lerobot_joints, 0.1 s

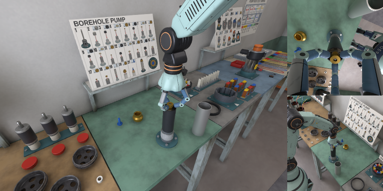R joints 2 8 119 0 46 -167, 384 -19 995, -1 -1 -100, -96 26 1, 29, tips 0 -22 132, 19 11 133, -20 11 133. Torso joints 269. Base. Camera 75 308 1336, 70 -46 -55, -57 -82 -3
{"j1.pos": 2.5, "j2.pos": 8.0, "j3.pos": 118.5, "j4.pos": -0.2, "j5.pos": 45.7, "j6.pos": -167.1, "grip.pos": 20, "thumb_x.pos": 0.0, "thumb_y.pos": -22.3, "thumb_z.pos": 132.3, "index_x.pos": 19.2, "index_y.pos": 11.3, "index_z.pos": 133.0, "middle_x.pos": -19.6, "middle_y.pos": 10.7, "middle_z.pos": 132.7, "t1.pos": 269.3, "forward.pos": 0.0, "left.pos": 0.0, "turn_left.pos": 0.0}

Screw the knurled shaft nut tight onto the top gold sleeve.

{"j1.pos": 2.6, "j2.pos": 7.9, "j3.pos": 118.6, "j4.pos": 0.0, "j5.pos": 45.5, "j6.pos": -167.4, "grip.pos": 20, "thumb_x.pos": 0.0, "thumb_y.pos": -22.3, "thumb_z.pos": 132.3, "index_x.pos": 19.1, "index_y.pos": 11.3, "index_z.pos": 133.1, "middle_x.pos": -19.8, "middle_y.pos": 10.8, "middle_z.pos": 132.9, "t1.pos": 269.3, "forward.pos": -0.1, "left.pos": 0.0, "turn_left.pos": 0.0}
